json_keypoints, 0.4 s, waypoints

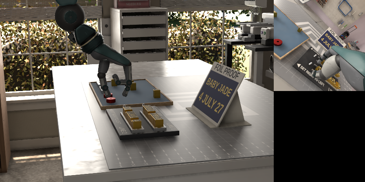R 74 -528 80, 0 0 -100, 0 -100 0, 18, tips 15 24 124, 15 69 126, 7 44 74. Base. Camera -1114 -365 348, 96 -18 -22, -19 -98 -2
{"arm": {"points": [74.1, -527.5, 200.0, 74.1, -509.2, 80.0, 74.2, -546.8, 80.1], "thumb": [14.8, 23.9, 124.4], "index": [15.4, 69.3, 125.7], "middle": [6.7, 43.8, 74.2]}, "base": [0.0, 0.0, 0.000]}

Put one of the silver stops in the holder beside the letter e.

{"arm": {"points": [75.3, -527.5, 199.9, 74.9, -509.5, 79.9, 75.0, -546.5, 80.0], "thumb": [14.9, 24.0, 124.4], "index": [15.3, 69.1, 125.7], "middle": [6.6, 43.9, 74.4]}, "base": [94.2, 0.0, 0.000]}
